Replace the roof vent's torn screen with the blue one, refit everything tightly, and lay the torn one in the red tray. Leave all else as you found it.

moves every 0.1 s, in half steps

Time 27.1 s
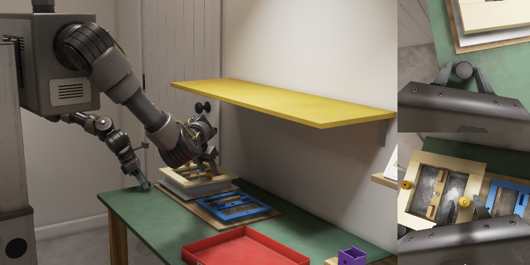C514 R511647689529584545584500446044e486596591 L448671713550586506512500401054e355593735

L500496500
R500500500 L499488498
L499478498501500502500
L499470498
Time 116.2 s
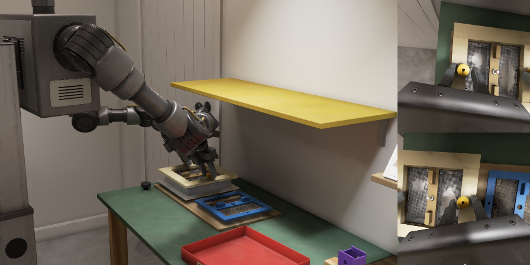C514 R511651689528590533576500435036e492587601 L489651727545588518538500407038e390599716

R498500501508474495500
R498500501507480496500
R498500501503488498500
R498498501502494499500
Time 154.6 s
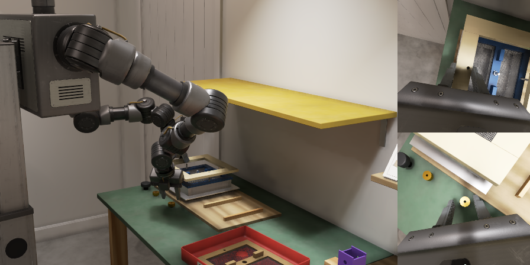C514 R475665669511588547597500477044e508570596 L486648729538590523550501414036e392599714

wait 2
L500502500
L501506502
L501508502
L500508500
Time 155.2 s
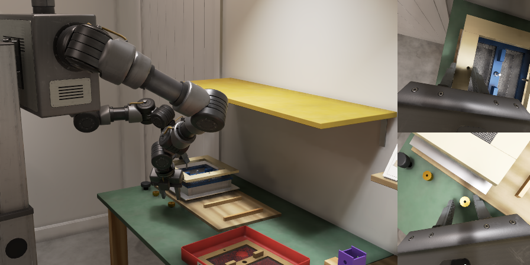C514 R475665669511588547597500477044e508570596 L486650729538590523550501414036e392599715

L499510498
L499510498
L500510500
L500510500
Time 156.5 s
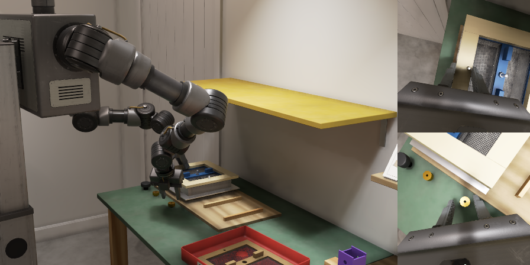C514 R475665669511588547597500477044e508570596 L486655729538590522550500414036e391599716

L500502500500500500516
hold
hold
hold
hold
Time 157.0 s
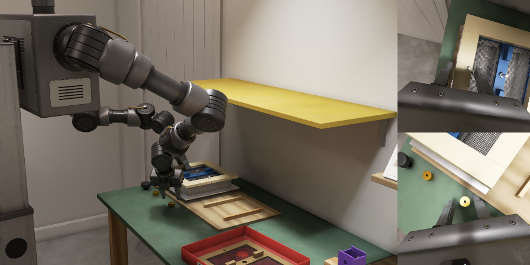C514 R475665669511588547597500477044e508570596 L486656729538590522550500414052e391599716

hold
L500498500
L500492500
L500482500
L500474500
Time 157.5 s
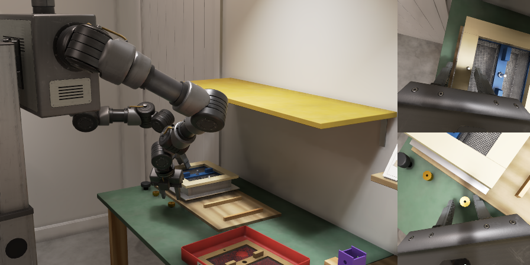C514 R475665669511588547597500477044e508570596 L486653729538590522550500414052e391599716

L498472497
L492470488500506500500
L483468477500512500500e489516479
L464478459500518500500e470530472
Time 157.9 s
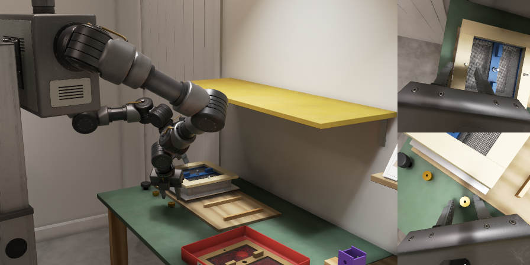C514 R475665669511588547597500477044e508570596 L484648726539590520546500411052e390600714

L447490439502522499500e453538464
L434500423502524499500e443544458
L430500417501526497500e440542451
L428504413501526497500e441538445
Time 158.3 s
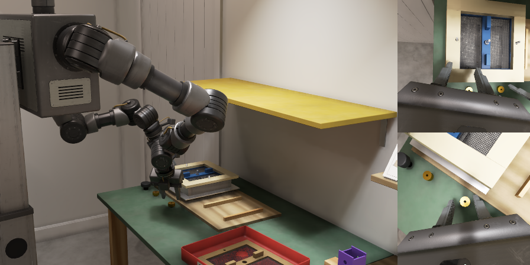C514 R475665669511588547597500477044e508570596 L474647714543589515533500406052e380608706

L431510414501528497500
L439534423502530499500
L450558437500532500500e422502531
L467574459499528498500e435492544
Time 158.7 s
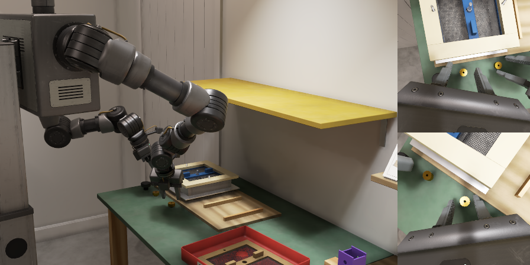C514 R475665669511588547597500477044e508570596 L461654698547588506512501401052e367612704

L483574480499524498500e455490538
L494560494499516498500
L500542500499510498500
L502522499499506498500
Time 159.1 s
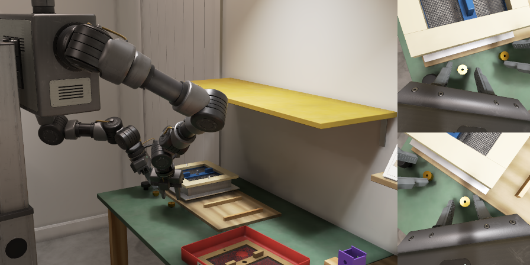C514 R475665669511588547597500477044e508570596 L460664696548588501503500400052e361610710

hold
L500502500
hold
hold
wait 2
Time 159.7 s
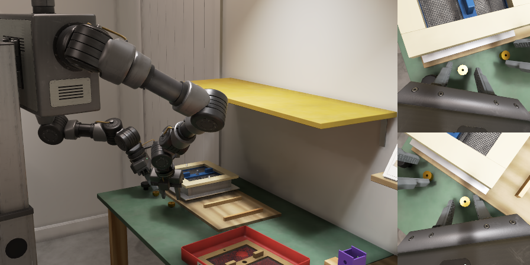C514 R475665669511588547597500477044e508570596 L460665696548588501501500400052e361610710

R500504500 L500504500
R500514500e502510506 L500514500e500516500
R500524500e502522506 L500524500e500528500
R500526500e502524503 L500524500e500530500
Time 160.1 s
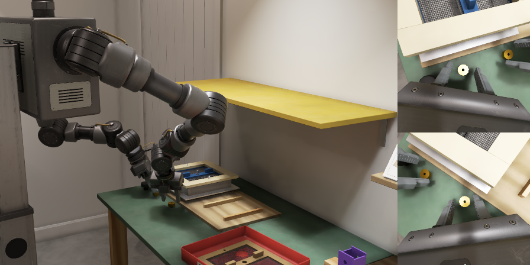C514 R475668669511588547597500477044e508572597 L460668696548588501501500400052e361612710

Re500514500 L500512500e500516500
hold
hold
hold
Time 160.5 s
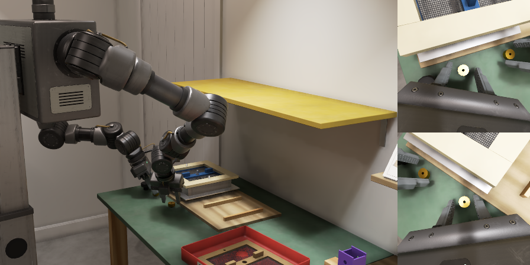C514 R475669669511588547597500477044e508574597 L460669696548588501501500400052e361614710

L500502500
R500500500500500500497 L500502500500500500490
R500506500 L499506498
R499512498498500501497 L496512498500502500500
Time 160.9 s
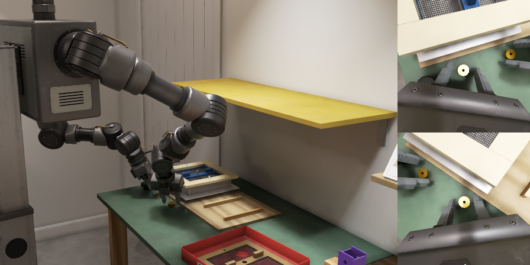C514 R475670669511588547597500477041e508574597 L460670696548588501501500400044e361614710

R498516497 L494516499
R499514498 L497516499
R500512500 L499512498
hold
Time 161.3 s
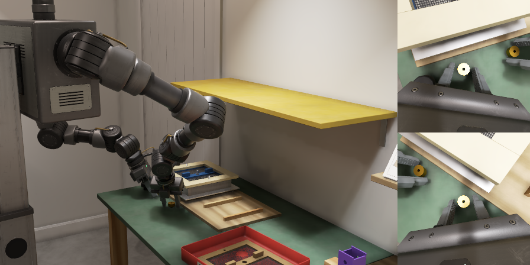C514 R475673669511588546597500477041e507575597 L459673696548588500500500400042e360614711

L500502500
R499500498
hold
hold
R500500500
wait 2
R500500500500500500460 L500500500500500500460
L500500500500500500460
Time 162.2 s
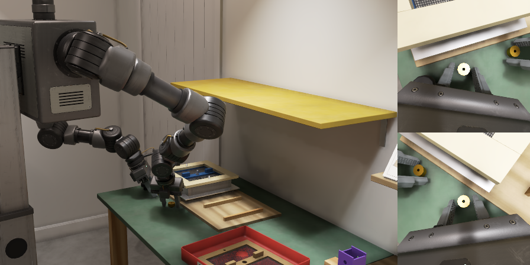C514 R475673669511588546597500477041e507576597 L459673696548588500500500400042e360614711

L500500500500500500460
hold
R500498500 L500498500
R500494500 L500492500
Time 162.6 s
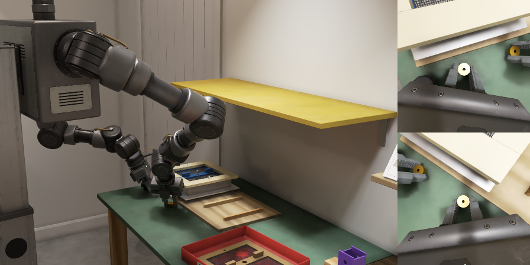C514 R475673669511588546597500477025e507576597 L459673696548588500500500400025e360614711

R500486500 L500486500
R500480500 L500480500
R500474500 L500476500
R502462499500504500500 L500460500501494502500
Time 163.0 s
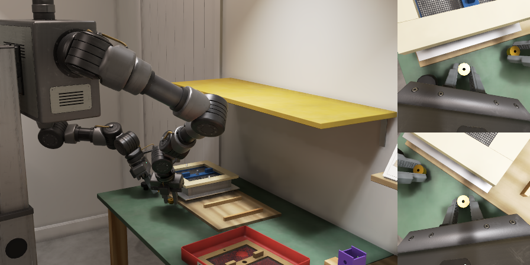C514 R475669669511588546597500477025e508574597 L459669696548588500501500400025e360614711

R503446501500508500500 L501442502500490500500e513508480
R507426503500514500500 L505422504500484500500e528512466
R513412506500518500500 L511410514500480500500e554514447
R538416518500522500500 L532416539501474502500
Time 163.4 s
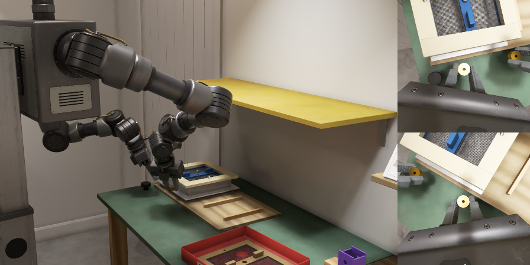C514 R477654669515588545595501468025e511568597 L461654698548588505512500401025e365616705

R569432534499526498500 L553438568501472502500
R594462547499526498500 L571468585501472502500
R604484552500524500500 L580486596500474500500
R598498549500520500500 L574498590500478500500
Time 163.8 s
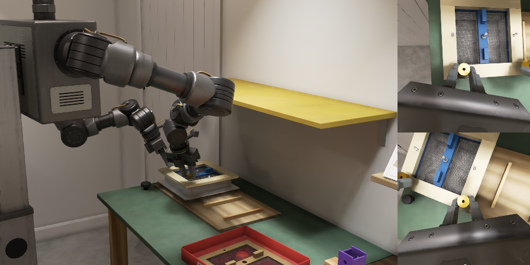C514 R494648678522588542588500453025e513561601 L474648714545588514529500404025e380612707

R586500542500518500500 L563498581500480500500
R564500530500514500500 L548498560502484499500e530472533
R545500519502510499500 L533498541502490499500
R524498511 L518500521501494497500
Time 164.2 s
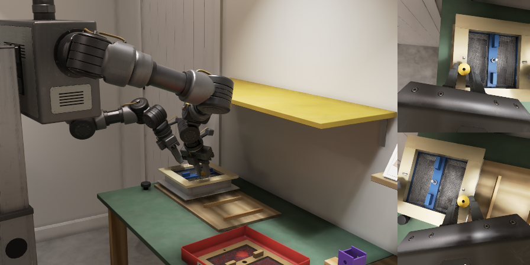C514 R506648684526588540584500445025e512560603 L482648724544588518538501407025e387606714

hold
L501500502
hold
R500500500
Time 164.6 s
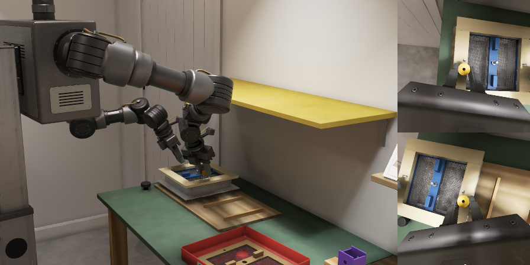C514 R507648684526588540584500445025e512559603 L483648725544588519538500408025e387605715

hold
hold
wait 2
Re497516492
Re490544478
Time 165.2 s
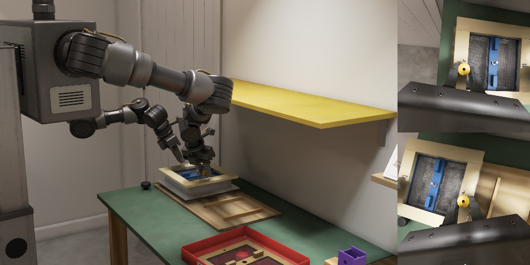C514 R507648684526588540584500445025e512560603 L483648725544588519538500408025e387605715

R499500498e484566468
Re476574466
Re471576469
R500500500500500500500e466574472
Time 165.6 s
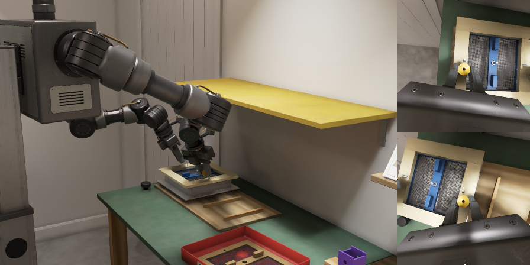C514 R507648684526588540584500445025e509572597 L483648725544588519538500408025e387605716

Re458582475
R499502498e451588475
Re453568482
Re446566487
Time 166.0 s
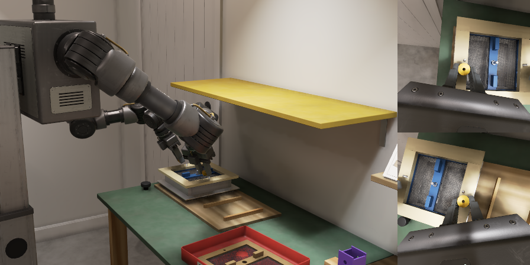C514 R507648684526588540584500446025e500586593 L483648725544588519538500408025e387605715

Re444564491
Re442560494
Re438556497
Re435552499
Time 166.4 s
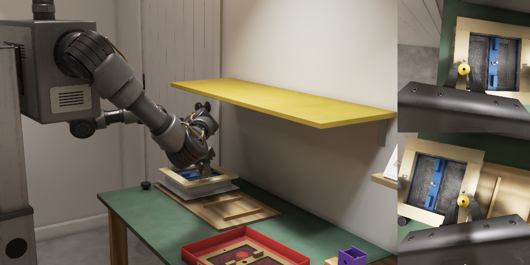C514 R507648684525588540584500446025e489598592 L483648725544588519538500408025e387605715

Re435548501
Re436544503
Re447534503
hold
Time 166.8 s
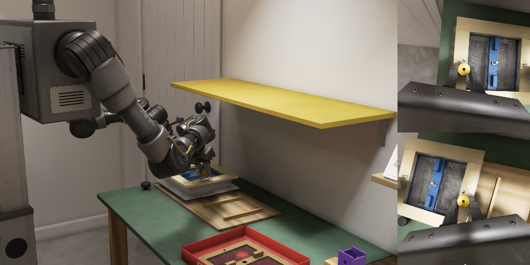C514 R507648684525588540584501446025e477606592 L483648725544588519538500408025e387605715

R500500500
hold
hold
hold
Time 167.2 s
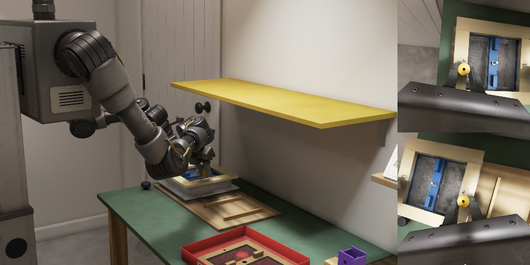C514 R507648684526588540584500445025e477607592 L483648725544588519538500408025e387605715

R509500511 L513500506
R518500524 L526500512
R523502528 L532502513
R517504523 L525504510
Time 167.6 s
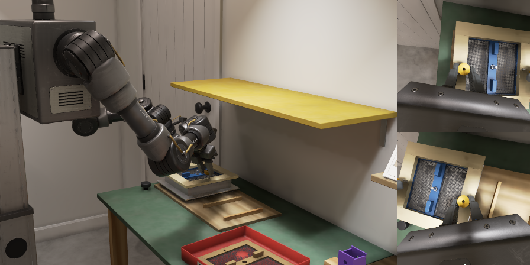C514 R509648687526588540584500445025e479604595 L487648727544588519538500408025e390603717

R510504512 L513506506
R503506505 L506504501
R500508500 L499508498
R499510498 L499510498
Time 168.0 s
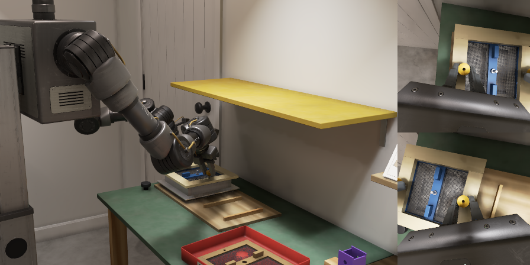C514 R510649689526588540584500446025e480603596 L489650727544588519538500408025e391602718

R500512500 L500512500
R500512500 L500512500
R500508500
hold
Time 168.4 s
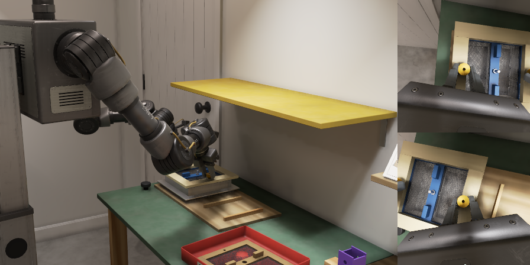C514 R510652689526588540584500446025e481603595 L489652727544588518538500408025e391602718

R500500500 L500500500
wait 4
R500500500500500500512 L500500500500500500512
hold
hold
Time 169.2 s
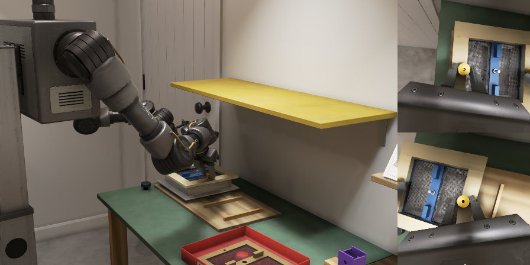C514 R511652689526588540584500446036e481603595 L489652727544588518538500408037e391602718

R500500500
R500500500497502502500 L500500500499500506500
R499502498492508505500 L500500500496500512500
R502502499487514509500 L501502502492498521500
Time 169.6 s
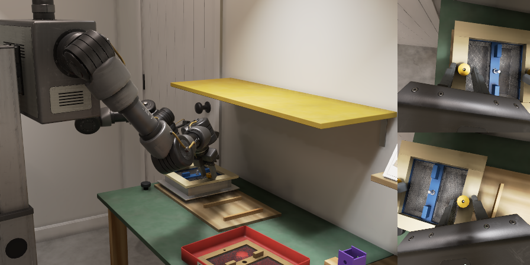C514 R511652689525589538583500444037e480603597 L489652727541589518538500408037e393601717

R503504498481518515500 L500504500488498529500
R502502499477522520500e477480572 L500502500485496536500
R500502500475524521500 L499502498484496539500
R497502499473524522500 L499500498484498539500e588432486
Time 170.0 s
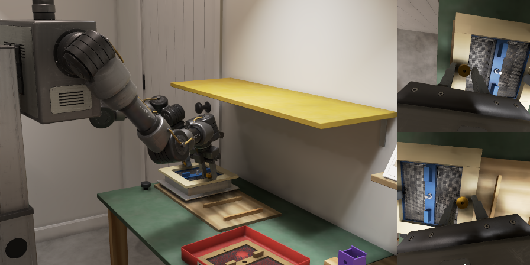C514 R511652689519596522574501433037e477599609 L489653727521597510540500409037e408593714

R499500498475524523500 L498498497484498534500
R497498499477524524500 L498498497487498527500
R497498499481522522500 L499498498491498520500
R496498500485516517500 L497500499496500512500
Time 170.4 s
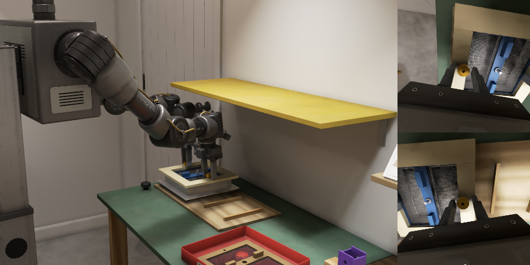C514 R511653689506600505563500423037e477590621 L488653727503600501541500409037e421581713

R497498499489512512500
R497498499494506506500 L498500501499500503500
R500498500498504504500 L500500500
hold
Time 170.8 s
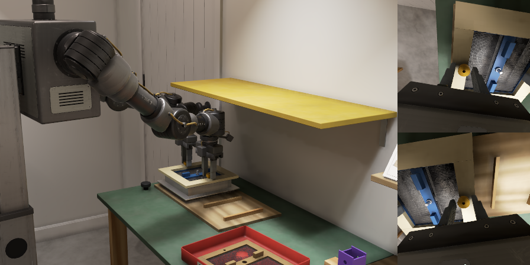C514 R510652689500600500559500419037e479586625 L488653727500600500541500409037e422578713

hold
hold
hold
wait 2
R500500500500500500463 L500500500500500500504
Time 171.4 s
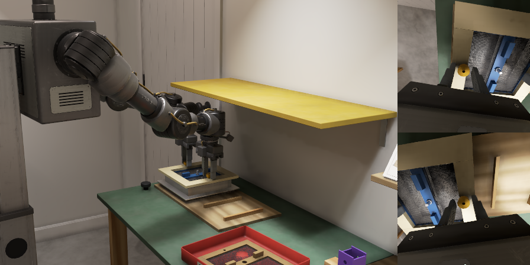C514 R510652689500600500559500419037e479585625 L488653727500600500541500409037e422578713

hold
R500500500
L500498500
R500500500500522500500 L500498500500476500500
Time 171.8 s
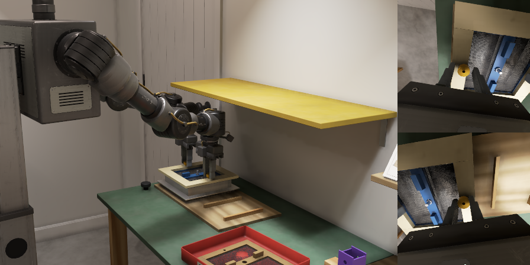C514 R510652689500600500559500419025e479585625 L488653727499600500541500409041e422578713

R500500500500560500500 L500498500500436500500
R500500500500592500500 L499500498500402500500
R500500500500606500500 L499500498500388500500
R500500500500608500500 L500500500502386499500e482542469
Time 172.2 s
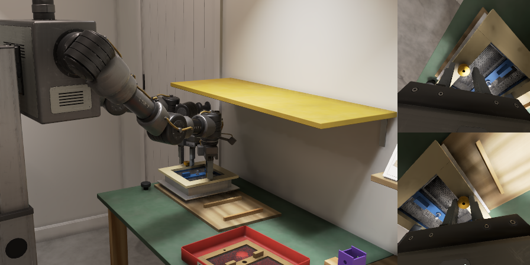C514 R510652689499600500503500400025e475589624 L488652727500600499587500450041e421583710

R500500500500610500500 L500502500500384500500
R499500498500610500500 L499502498500386500500
R499500498500610500500 L502500499500386500500
R499500498500608500500 L500500500501386502500
